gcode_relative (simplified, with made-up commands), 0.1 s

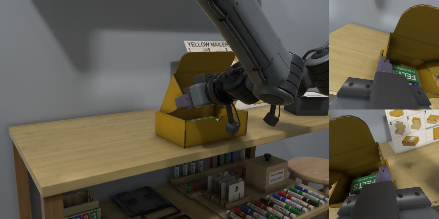R 300 -99 112, 94 -5 -33, -7 -100 -5, 2. L 300 86 111, 94 6 -33, 8 -100 5, 2. Base. Camera -326 535 254, 83 -52 -21, -54 -84 0

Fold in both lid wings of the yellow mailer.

T1 G91 G1 X-1.9 Y-0.7 Z-6.9 A-0.5 B-4.2 C1.0 S0.0
T2 G91 G1 X-2.0 Y2.1 Z-6.7 A0.2 B-3.9 C-0.6 S0.0
